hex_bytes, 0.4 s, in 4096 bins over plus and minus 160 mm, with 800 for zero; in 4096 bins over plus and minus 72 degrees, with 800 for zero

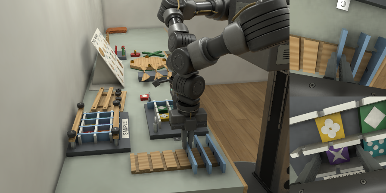R 114 507 1011, 0 100 0, -8 0 100, 76. L 118 503 778, 0 100 0, 100 0 9, 7. Base. Camera 1304, -1 39 92, 100 4 0

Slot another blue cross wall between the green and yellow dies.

7A4ABD52D7FF7BB82F4E69267D6472803805746FFF800800800
